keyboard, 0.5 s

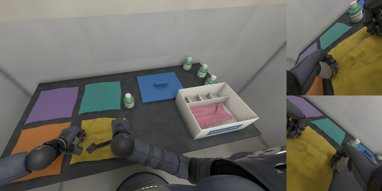R -128 573 239, -9 99 11, -25 -13 96, 0, tips 16 44 122, 21 57 125, 4 57 125, -12 54 122, -28 55 109. L -307 592 215, 4 99 12, 5 12 -99, 0, tips 15 -41 122, 21 -55 125, 4 -55 124, -12 -53 122, -27 -55 109. Base. Head -15 50. Camera 606, 0 77 64, 100 0 0

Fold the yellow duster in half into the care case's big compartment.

L> a1 r9 middle 0 1 0 ring 0 1 0 little 0 2 0
